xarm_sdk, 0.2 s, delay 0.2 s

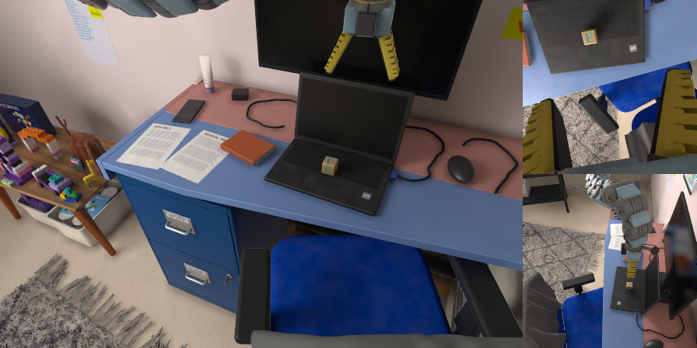R 395 -535 311, 0 0 -100, 0 -100 0, 92. Base. Camera -262 -597 635, 67 30 -68, 36 -93 -6
arm.set_servo_cartesian([394.7, -535.2, 310.6, -180.0, 0.0, 0.0])
arm.set_gripper_position(849)
base.move(0.0, 0.0, 0.0)

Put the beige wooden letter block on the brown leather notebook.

arm.set_servo_cartesian([394.6, -535.2, 267.2, -180.0, 0.0, 0.0])
base.move(-0.1, 0.0, 0.0)
